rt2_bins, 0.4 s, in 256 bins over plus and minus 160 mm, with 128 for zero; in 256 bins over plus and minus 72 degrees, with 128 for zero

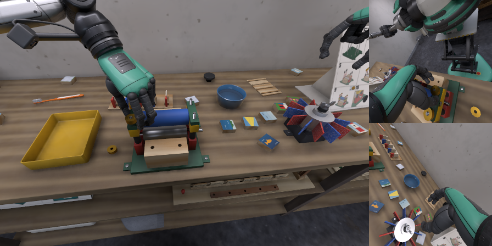R 498 -454 244, 0 0 -100, 91 42 0, 57, tips 15 11 125, 24 82 126, 6 83 126, -10 40 66, -21 40 59. L 428 67 151, 0 0 -100, 70 71 0, 42, tips 16 -18 125, 24 -74 126, 6 -75 125, -10 -40 66, -22 -39 59. Base. Head -7 36. Camera 162 -10 393, 69 -10 -71, -12 -99 2

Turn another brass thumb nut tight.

0 128 128 128 128 128 128 103 128 128 128 128 128 128 128 128 128 128 128 128 128 128 128 130 137 129 128 128 128 149 127 128 128 128 128 128 128 128 128 128 128 128 128 128 128 128 128 128 128 128
